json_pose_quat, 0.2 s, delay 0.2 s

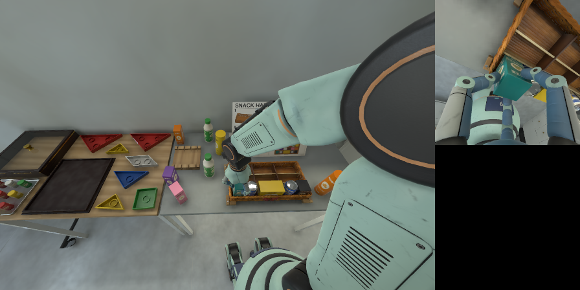R 286 79 909, -6 -10 -99, -10 -99 10, 45, tips 0 -22 145, 30 17 146, -30 17 146. Base. Camera 49 199 1490, 62 -9 -78, -14 -99 0
{"arm": {"position": [0.286, 0.079, 0.909], "rotation": [0.050, 0.997, -0.051, -0.026], "gripper": 0.045, "thumb": [0.000, -0.022, 0.145], "index": [0.030, 0.017, 0.146], "middle": [-0.030, 0.017, 0.146]}, "base": [0.000, 0.000, 0.000]}

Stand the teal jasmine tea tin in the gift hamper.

{"arm": {"position": [0.286, 0.080, 0.881], "rotation": [0.050, 0.997, -0.051, -0.025], "gripper": 0.030, "thumb": [0.000, -0.014, 0.143], "index": [0.011, 0.011, 0.139], "middle": [-0.012, 0.011, 0.140]}}
